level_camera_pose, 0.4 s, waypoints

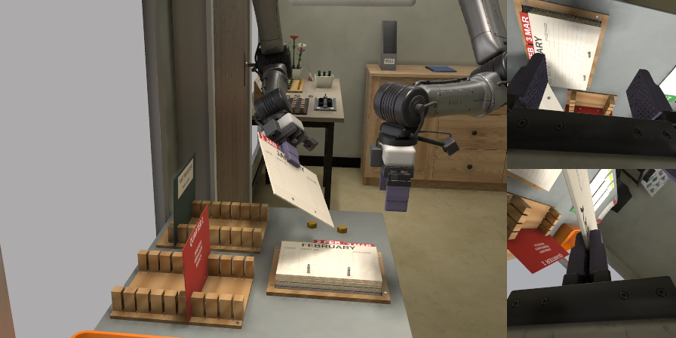R 81 368 1126, 19 51 -83, 74 -63 -22, 3. L 265 377 956, 0 100 0, -12 0 -99, 94. Camera 593, 0 32 95, 100 0 0
R520592532519551417574437478003 L566594489500600500488500401094

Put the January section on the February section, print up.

R532608524511529405543412478004
